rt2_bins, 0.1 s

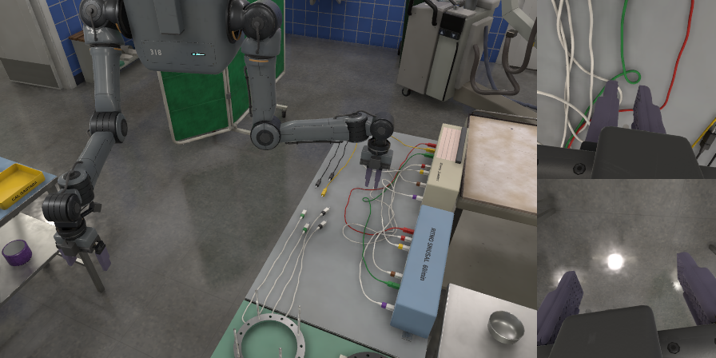R 585 -149 101, 0 0 -100, 0 -100 0, 94. L 109 614 85, 14 -2 -99, -16 -99 0, 18. Base. Camera 1196 503 996, -75 -17 -65, -19 98 -3

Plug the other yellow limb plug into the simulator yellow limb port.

0 128 128 128 128 128 128 0 131 125 128 128 128 124 205 128 128 128
